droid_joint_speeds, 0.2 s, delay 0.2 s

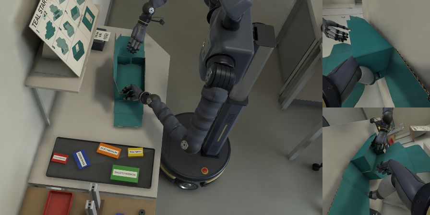R joints 78 66 -107 109 106 -26 -80, 480 -214 140, 43 5 -90, -10 99 1, 73, tips 15 3 124, 21 91 125, 4 91 125, -12 92 122, -27 93 108. L joints 10 34 -54 105 -6 -26 -27, 483 70 35, 80 9 -59, -11 99 0, 0, tips 16 -39 123, 20 -51 125, 5 -50 124, -13 -47 121, -27 -47 109. Torso joints 772. Base. Camera 329 1092 1531, -3 -55 -83, -99 -10 10

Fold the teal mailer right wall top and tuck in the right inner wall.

[-0.19, -0.30, 0.31, -0.54, 0.38, -0.08, -0.51, 0.23, 0.000, 0.000, 0.000, 0.000, 0.000, 0.000, 0.000, 0.000, 0.000, 0.000, 0.000, 0.000, 0.000, 0.000, 0.000, -0.01, 0.00, 0.00, 0.01, -0.01, 0.00, 0.00, 1.00, 0.000, 0.000, 0.000, 0.000, 0.000, 0.000, 0.000, 0.000, 0.000, 0.000, 0.000, 0.000, 0.000, 0.000, 0.000, 0.000, 0.000, 0.000, 0.00]
